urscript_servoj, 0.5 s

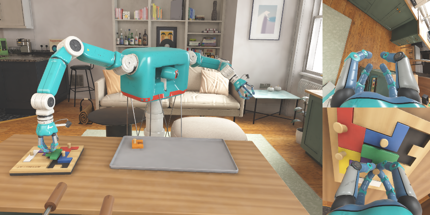R joints 23 114 -87 78 148 -42 12, 165 -773 55, 0 1 -100, 36 -93 -1, 8, tips 0 -11 119, 11 0 119, 0 10 119, -10 0 119. L joints 27 78 -32 133 -151 74 84, 497 371 178, 75 16 -65, 60 27 76, 30, tips 0 22 123, 22 0 123, 0 -21 123, -21 0 123. Torso joints 412. Base. Camera 1205 -1142 533, -68 68 -27, 71 71 2
servoj([0.3957, 1.9896, -1.5255, 1.3659, 2.5819, -0.7259, 0.2147]) # right
rq_move(239) # right
set_thumb([0.000, -0.011, 0.119]) # right
set_index([0.011, 0.000, 0.119]) # right
set_middle([0.000, 0.010, 0.119]) # right
set_ring([-0.010, 0.000, 0.119]) # right
servoj([0.4757, 1.3536, -0.5637, 2.3242, -2.6351, 1.2896, 1.4646]) # left
rq_move(195) # left
set_thumb([0.000, 0.022, 0.123]) # left
set_index([0.022, 0.000, 0.123]) # left
set_middle([0.000, -0.021, 0.123]) # left
set_ring([-0.021, 0.000, 0.123]) # left
set_torso([0.412])
set_base([0.000, 0.000, 0.0000])

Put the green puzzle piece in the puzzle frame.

servoj([0.3897, 1.9714, -1.5272, 1.3372, 2.6213, -0.7510, 0.1725]) # right
rq_move(255) # right
set_thumb([0.000, -0.004, 0.115]) # right
set_index([-0.004, 0.001, 0.110]) # right
set_middle([0.000, -0.003, 0.111]) # right
set_ring([0.004, 0.001, 0.111]) # right
servoj([0.4762, 1.3538, -0.5637, 2.3251, -2.6348, 1.2902, 1.4641]) # left
set_base([0.000, 0.000, -0.0003])
